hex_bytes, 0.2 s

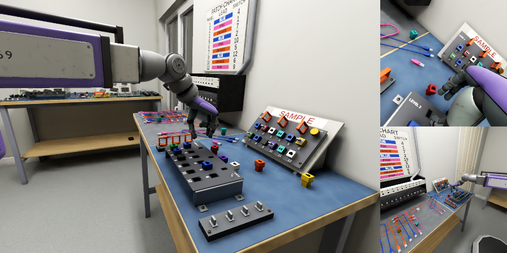R 42 194 554, -1 100 0, 92 1 39, 37, tips 15 21 122, 24 74 123, 6 74 123, -9 32 79, -18 32 70. Base. Camera 285, 0 29 96, 100 -2 0

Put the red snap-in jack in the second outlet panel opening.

83D8CE83B7F97FEBEB991800800800800800800800800800800800800800800800800800800
